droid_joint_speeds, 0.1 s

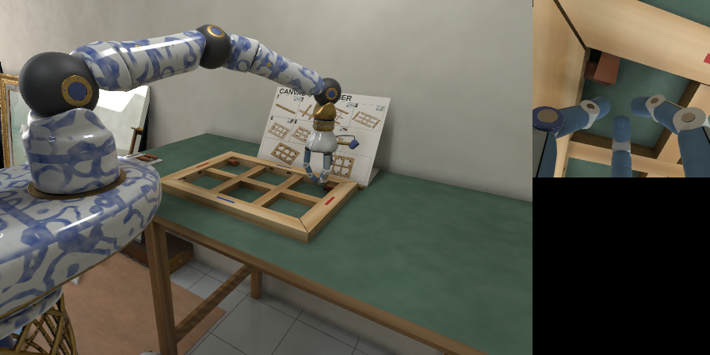R joints 2 74 -52 60 55 68 144, 613 -252 47, 0 0 -100, -98 22 0, 17, tips 0 -21 147, 18 9 147, -7 4 147. Torso joints 589. Base. Camera -218 -581 404, 79 49 -38, 54 -84 3

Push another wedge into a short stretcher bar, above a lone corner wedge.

[-0.32, -0.41, 0.09, 0.54, -0.24, -0.04, -1.01, 0.89, 0.000, 0.000, 0.000, 0.000, 0.000, 0.000, 0.000, 0.000, 0.000, 0.001, 0.000, 0.000, 0.00]
